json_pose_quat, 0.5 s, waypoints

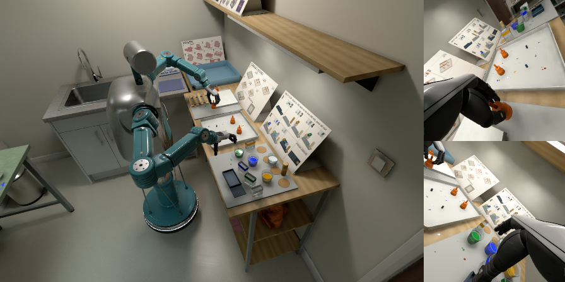R 403 -345 1072, 19 7 -98, 92 33 21, 96, tips 15 -12 123, 21 106 124, 4 106 125. L 496 213 991, 0 0 -100, -71 71 0, 20, tips 16 -28 124, 21 -63 125, 4 -63 125. Base. Camera 169 -1118 1832, 16 73 -66, 96 -27 -6
{"right": {"position": [0.403, -0.345, 1.072], "rotation": [0.059, 0.572, 0.813, 0.085], "gripper": 0.096, "thumb": [0.015, -0.012, 0.123], "index": [0.021, 0.106, 0.124], "middle": [0.004, 0.106, 0.125]}, "left": {"position": [0.496, 0.213, 0.991], "rotation": [0.000, -0.382, 0.924, 0.001], "gripper": 0.020, "thumb": [0.016, -0.028, 0.124], "index": [0.021, -0.063, 0.125], "middle": [0.004, -0.063, 0.125]}, "base": [0.000, 0.000, 0.000]}

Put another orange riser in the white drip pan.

{"right": {"position": [0.402, -0.344, 1.072]}, "left": {"position": [0.489, 0.129, 1.029], "rotation": [-0.001, -0.382, 0.924, 0.001], "gripper": 0.006, "thumb": [0.017, -0.043, 0.120], "index": [0.021, -0.056, 0.123], "middle": [0.004, -0.056, 0.123]}}
